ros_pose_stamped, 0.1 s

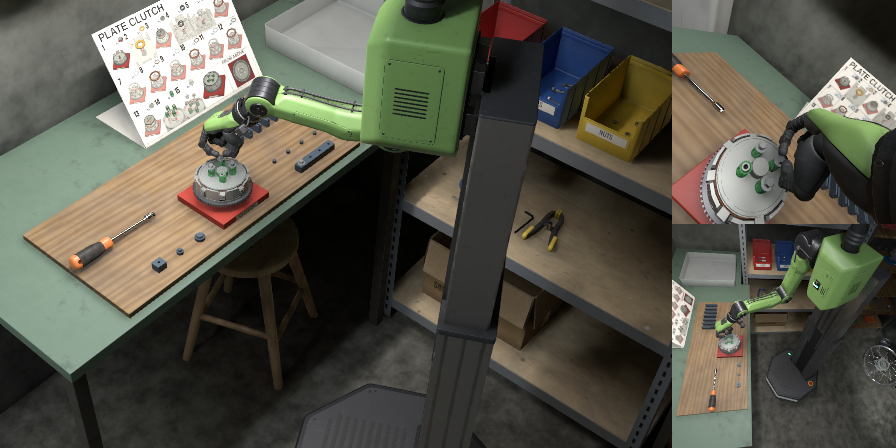R 489 -249 968, 0 0 -100, 96 -28 0, 0, tips 12 37 107, 24 54 109, 7 44 70, -10 42 62. Base. Camera -66 1304 2317, 13 -71 -69, -98 -21 4
pose: {position: {x: 0.4888, y: -0.2487, z: 0.9680}, orientation: {x: -0.800, y: -0.600, z: -0.003, w: 0.000}}
gripper: {position: 0.0000}
thumb: {thumb_x: 0.0124, thumb_y: 0.0367, thumb_z: 0.1072}
index: {index_x: 0.0237, index_y: 0.0541, index_z: 0.1091}
middle: {middle_x: 0.0069, middle_y: 0.0440, middle_z: 0.0705}
ring: {ring_x: -0.0102, ring_y: 0.0416, ring_z: 0.0621}
base: {forward: 0.0000, left: 0.0000, turn_left: 0.000}

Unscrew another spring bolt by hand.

pose: {position: {x: 0.4885, y: -0.2487, z: 0.9665}, orientation: {x: -0.800, y: -0.600, z: -0.002, w: 0.001}}
thumb: {thumb_x: 0.0074, thumb_y: 0.0357, thumb_z: 0.1063}
index: {index_x: 0.0277, index_y: 0.0551, index_z: 0.1081}
middle: {middle_x: 0.0068, middle_y: 0.0441, middle_z: 0.0698}
ring: {ring_x: -0.0102, ring_y: 0.0416, ring_z: 0.0618}
